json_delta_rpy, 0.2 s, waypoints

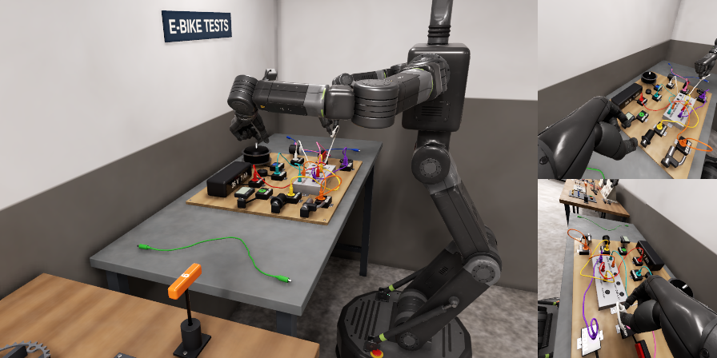R 360 -197 995, -24 17 -95, 62 78 -2, 0, tips 13 38 125, 16 58 126, 6 45 63, -11 43 56, -22 42 51. L 435 397 1114, -29 -50 -82, -86 51 0, 11, tips 15 -29 125, 15 -66 126, 6 -43 74, -10 -40 66, -22 -39 59. Base. Camera -9 1461 1421, 35 -87 -35, -93 -36 -2

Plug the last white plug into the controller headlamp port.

{"right": {"position": {"x": -4.8, "y": -50.6, "z": 1.9}, "rotation": {"roll": -7.1, "pitch": -9.4, "yaw": -5.9}, "thumb": {"thumb_x": 4.1, "thumb_y": 20.0, "thumb_z": -8.0}, "index": {"index_x": 3.6, "index_y": -19.5, "index_z": -8.0}, "middle": {"middle_x": -0.1, "middle_y": 0.2, "middle_z": -0.6}, "ring": {"ring_x": 0.7, "ring_y": -0.5, "ring_z": 0.2}, "little": {"little_x": 0.5, "little_y": 0.0, "little_z": -0.1}}, "left": {"position": {"x": 0.5, "y": 0.1, "z": -0.3}, "grip": 0.12, "thumb": {"thumb_x": 0.1, "thumb_y": 1.1, "thumb_z": -0.9}, "index": {"index_x": -0.1, "index_y": 0.4, "index_z": -0.1}, "middle": {"middle_x": 0.0, "middle_y": 0.1, "middle_z": 0.0}, "ring": {"ring_x": 0.0, "ring_y": 0.0, "ring_z": 0.1}, "little": {"little_x": 0.2, "little_y": 0.0, "little_z": 0.0}}, "base": {"forward": -0.1, "left": 0.2, "turn_left": 0.0}}
